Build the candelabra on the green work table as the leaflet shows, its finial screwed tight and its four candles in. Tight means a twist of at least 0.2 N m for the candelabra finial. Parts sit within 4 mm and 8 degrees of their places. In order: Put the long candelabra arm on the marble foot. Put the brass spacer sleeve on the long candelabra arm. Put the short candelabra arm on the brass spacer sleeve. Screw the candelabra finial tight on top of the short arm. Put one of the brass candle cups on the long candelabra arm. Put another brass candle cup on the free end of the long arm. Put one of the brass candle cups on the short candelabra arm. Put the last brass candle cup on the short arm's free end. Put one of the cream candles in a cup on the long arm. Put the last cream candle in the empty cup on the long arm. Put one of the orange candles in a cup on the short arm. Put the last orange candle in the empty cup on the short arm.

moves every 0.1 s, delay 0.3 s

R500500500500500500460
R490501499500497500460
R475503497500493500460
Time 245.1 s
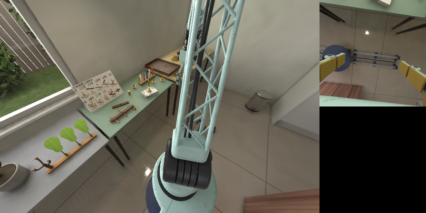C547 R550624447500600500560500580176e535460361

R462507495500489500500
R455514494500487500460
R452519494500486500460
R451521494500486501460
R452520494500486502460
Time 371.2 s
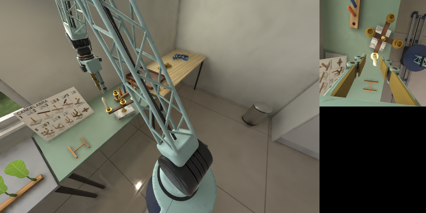C547 R386627425500600500581500441050e452475356

R510519551
R509520551
R510521551
R510520551
R510520551
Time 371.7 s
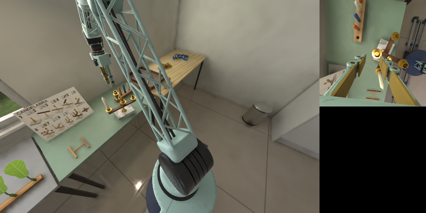C547 R392634453501600498581498441050e451490376

R509521551
R509521551
R510522550
R510522549
R509524550
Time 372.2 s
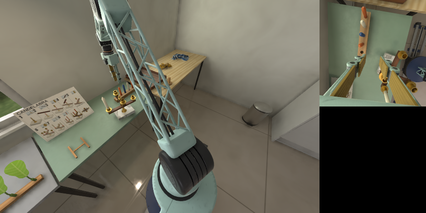C547 R397644481501600498581498441050e452509395

R509527549
R508529545
R507529535
R504526523
R502518511
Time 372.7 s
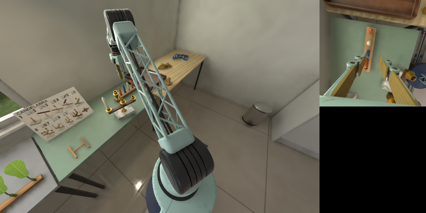C547 R402656507501600498581498441050e453535412

R500511504
hold
hold
hold
R500514500
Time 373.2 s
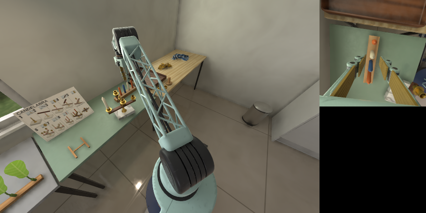C547 R403666515500600499581499441050e453544416

R500527500
R500535501
R500532500
R500525500
R500519500
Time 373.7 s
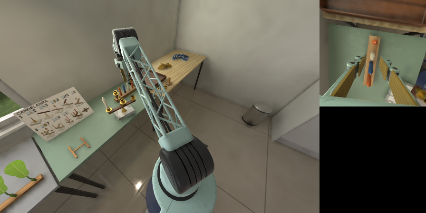C547 R403674515501600499581499441050e452548417

R500508500
hold
hold
hold
R500500500500500500460
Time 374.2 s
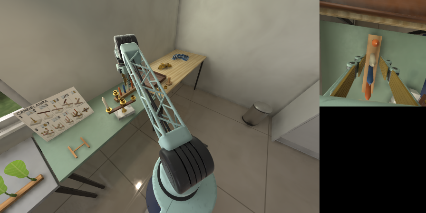C547 R403684515500600499581499441050e452553419

R500500500500500500460
R500500500500500500460
R500500500500500500460
R501500500500500500465
hold
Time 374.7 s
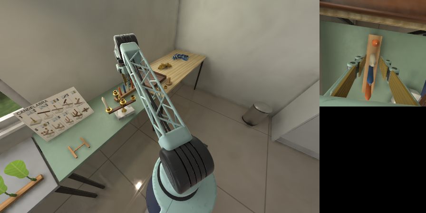C547 R403684515500600500581500441035e452552419

R500500500
hold
hold
R500484500
R500467500
R502453496
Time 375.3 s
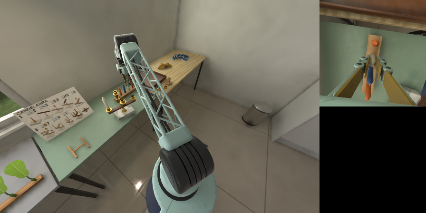C547 R403684515500600500581500441020e452552419

R504454491
R510459478
R515466466
R517473460
R518475458
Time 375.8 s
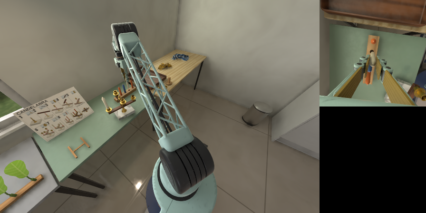C547 R405665512500600501581501441020e454539414

R519477456
R519478456
R519480456
R519481456
R520481455
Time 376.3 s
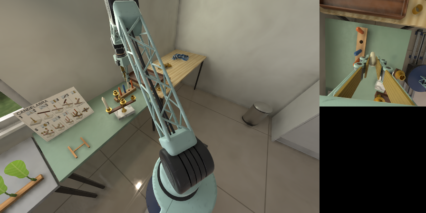C547 R416649488499600503581502441020e462503396

R519482455
R519485454
R519488455
R516497462
R512505472
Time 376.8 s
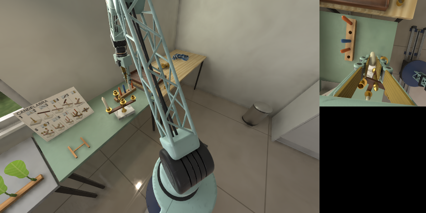C547 R425641466499600502581502441020e468486382

R506508485
R502505495
R500504500
R499504501
hold
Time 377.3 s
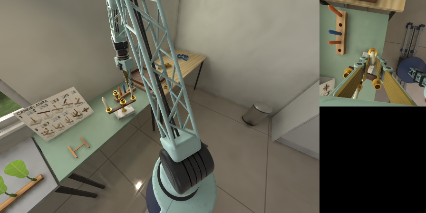C547 R432640450500600501581500441020e473476372

R500501500
hold
hold
R500505500
R500510500
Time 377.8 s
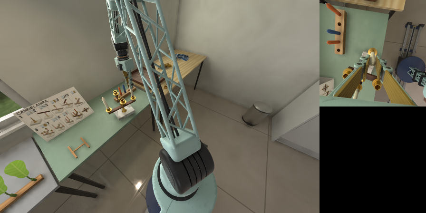C547 R432642450500600500581500441020e472477374

R499515500
R500516500
R500514500
R500511500
R500506500
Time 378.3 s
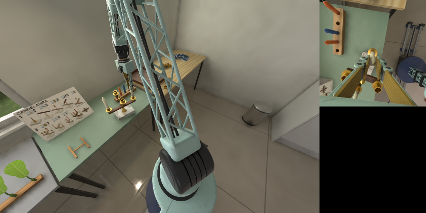C547 R432647450500600500581499441020e471479376

hold
hold
R500502500500500500529
hold
hold
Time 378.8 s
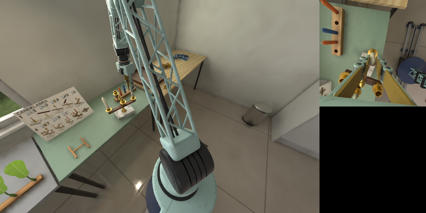C547 R432650450500600500581500441020e470481378

hold
hold
hold
hold
hold
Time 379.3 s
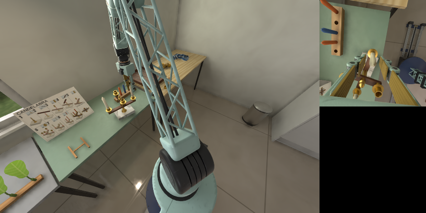C547 R432651450500600500581500441050e470481378

R500483500
R499466500
R496453502
R490454509
R479469519
R469488529
R462508535
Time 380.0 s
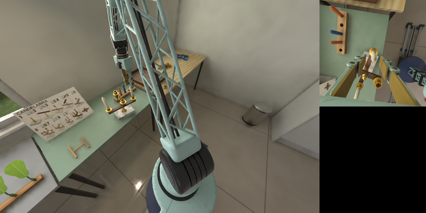C547 R430633452500600501581501441050e473474370

R462516534
R461519534
R461521535
R462521535
R462521534
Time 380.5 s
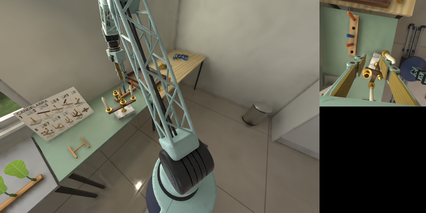C547 R413633467501600498581498441050e464485379

R462524533
R465529531
R474539524
R483547516
R490544510
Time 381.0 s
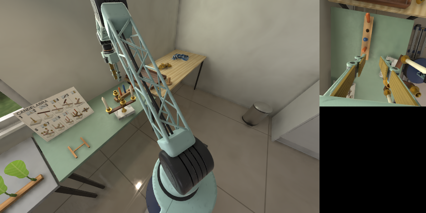C547 R391646487502600498580497441050e447515397

R496534504
R499520501
R500511501
hold
hold
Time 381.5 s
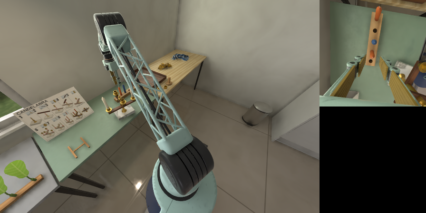C547 R385665491501600499581498441050e442529403

hold
hold
R500514500
R500527500
R499535500
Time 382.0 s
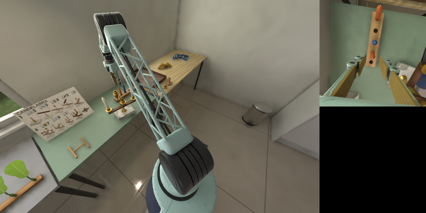C547 R386666491500600500581500441050e442529403

R500532500
R500525500
R500519500
R500508500
hold
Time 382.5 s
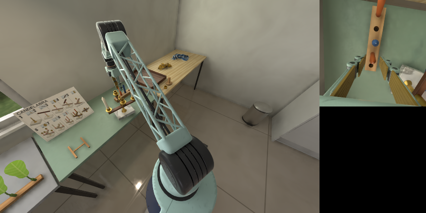C547 R386681491501600499581499441050e441536406

hold
hold
R500500500500501500460
R500500500500501500460
R500500500500500500460
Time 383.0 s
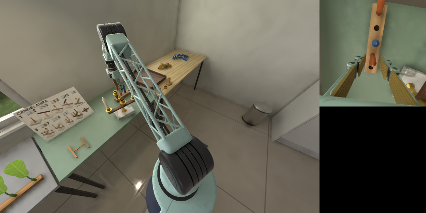C547 R386684491500600500581500441050e440539406

R500500500500500500460
R500500500500500500465
hold
hold
hold
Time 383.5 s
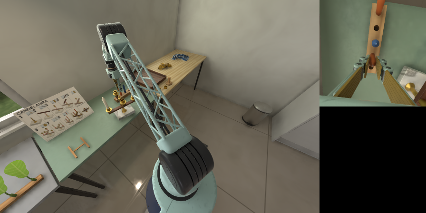C547 R386684491500600500580500440021e440539406

R500482500
R501464499
R504450495
R507451491
R516455481
R525460472
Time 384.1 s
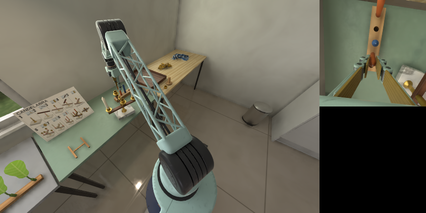C547 R386673491500600501580501440020e442529403

R530467466
R532469464498500499500
R531471462
R530472460
R526473459
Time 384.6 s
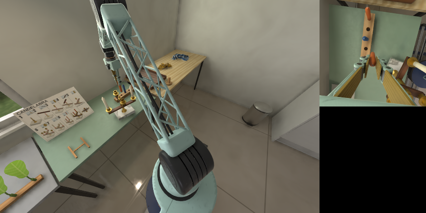C547 R396653480499600502580502440020e450507393

R523472458
R519472455
R516472454
R513473453
R510473452
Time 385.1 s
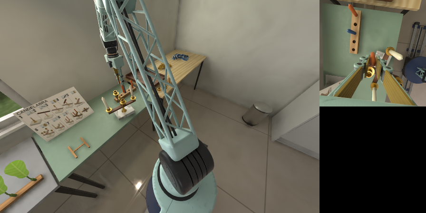C547 R412637455498600502580503440020e464479371

R508475451
R506478451
R506487455
R504498462
R502505478
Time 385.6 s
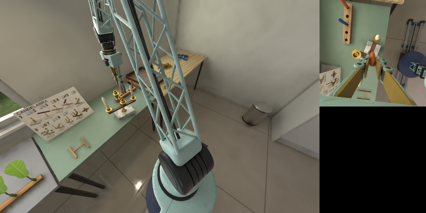C547 R418622429499600502580502440020e472462350

R501506492
R500505500
R500505501
hold
hold
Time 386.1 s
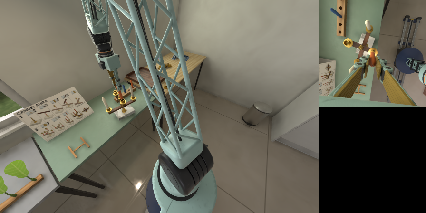C547 R420621416500600501580501440020e473459344

hold
R500505499
R500511499
R499515500
R499515500
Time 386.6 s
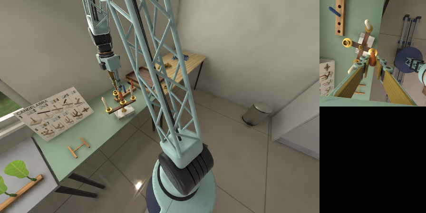C547 R420623416500600500580500440020e473460345

R500514500
R500512500
R500507500
hold
hold
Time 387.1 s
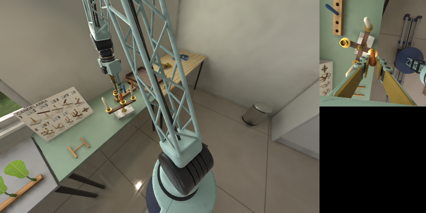C547 R420630416500600500580500440020e470462349

R500502500500500500529
hold
hold
hold
hold
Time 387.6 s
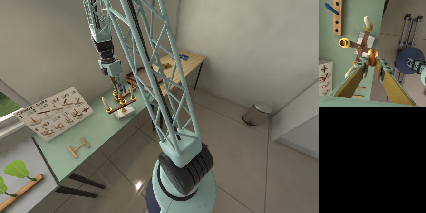C547 R420631416500600500580500440020e469463349

hold
hold
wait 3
R500483500
R500466501
R500454506
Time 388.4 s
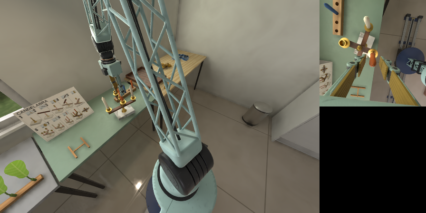C547 R420632416500600500580500440050e469463349

R499456516
R498468532
R498483545
R497503552
R497514552
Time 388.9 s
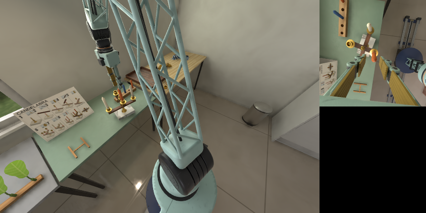C547 R419612421499600501580501440050e475458344

R497521551
R497525550
R498526548
R497527549
R497527549
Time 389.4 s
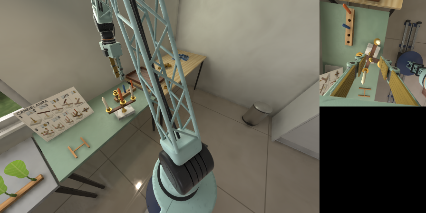C547 R418616448500600498580499440050e470472365

R498527548
R497527549
R497527549
R498526549
R497526548
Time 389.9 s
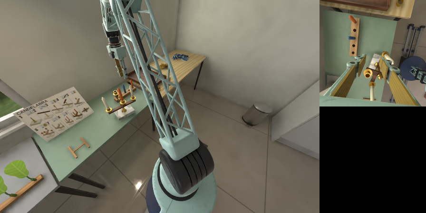C547 R416628471501600498580498440050e465487382

R497527549
R498529549
R498529548
R497530547
R497532544
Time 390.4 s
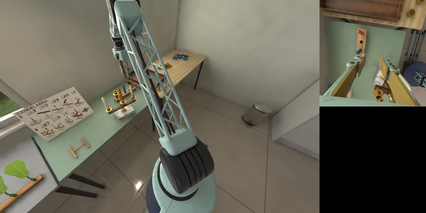C547 R414643500501600498580498440050e461517405

R498532541
R498530532
R498529523
R499521512
R500513505
